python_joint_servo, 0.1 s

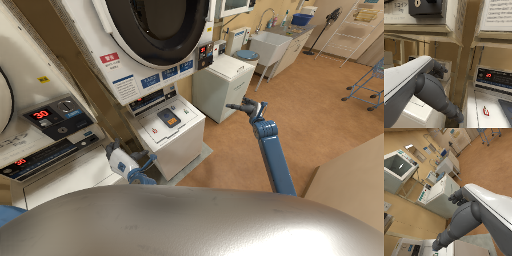R joints 3 20 -6 122 6 -50 107, 766 -246 291, 73 64 -23, 61 -76 -20, 136, tips 21 -15 175, 30 148 177, 6 149 178, -18 150 173, -40 147 146. L joints -32 16 -18 141 112 75 -66, 467 349 207, 78 19 -59, -10 -90 -42, 136, tips 21 15 175, 30 -148 177, 6 -149 178, -18 -150 173, -40 -147 146. Torso joints 496. Camera 129 3 812, 63 3 -78, 5 -100 0
right.servo_j([0.051, 0.354, -0.101, 2.121, 0.103, -0.870, 1.873])
right.gripper.move(0.136)
right.move_thumb(0.021, -0.015, 0.175)
right.move_index(0.030, 0.148, 0.177)
right.move_middle(0.006, 0.149, 0.178)
right.move_ring(-0.018, 0.150, 0.173)
right.move_little(-0.040, 0.147, 0.146)
left.servo_j([-0.553, 0.275, -0.307, 2.468, 1.963, 1.307, -1.156])
left.gripper.move(0.136)
left.move_thumb(0.021, 0.015, 0.175)
left.move_index(0.030, -0.148, 0.177)
left.move_middle(0.006, -0.149, 0.178)
left.move_ring(-0.018, -0.150, 0.173)
left.move_little(-0.040, -0.147, 0.146)
torso.move(0.496)

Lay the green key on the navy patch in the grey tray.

right.servo_j([0.047, 0.352, -0.099, 2.119, 0.103, -0.864, 1.871])
left.servo_j([-0.554, 0.276, -0.308, 2.465, 1.958, 1.306, -1.150])
torso.move(0.471)
